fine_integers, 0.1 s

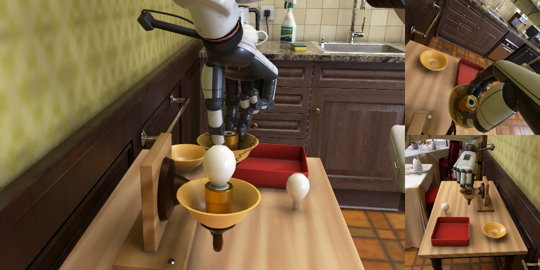R 522 409 164, 1 0 -100, -17 -99 0, 43, tips 22 34 177, 34 98 178, 9 99 178, -14 57 94, -30 56 84. Camera 332 1119 413, 30 -90 -33, -95 -32 1
52212,40939,16370,-31259,2645,-88,4284,2162,3410,17667,3356,9782,17763,906,9867,17794,-1435,5737,9355,-3007,5585,8422

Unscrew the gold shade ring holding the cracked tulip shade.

52213,40901,16337,-31272,2595,-34,4110,2169,3615,17667,3358,9634,17762,907,9669,17792,-1445,5781,9325,-2972,5582,8387
